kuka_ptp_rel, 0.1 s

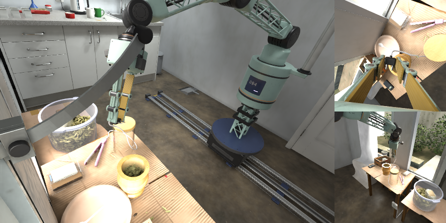R joints 7 70 40 25 51 44, 1234 -36 315, 38 29 -88, -80 -37 -47, 35. Torso joints 123. Base. Camera 1472 426 698, -60 -57 -56, -75 65 14

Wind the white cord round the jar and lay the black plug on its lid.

PTP_REL {A1 1.10, A2 1.38, A3 -0.97, A4 2.46, A5 -1.23, A6 0.13}
GRIP(26.2)
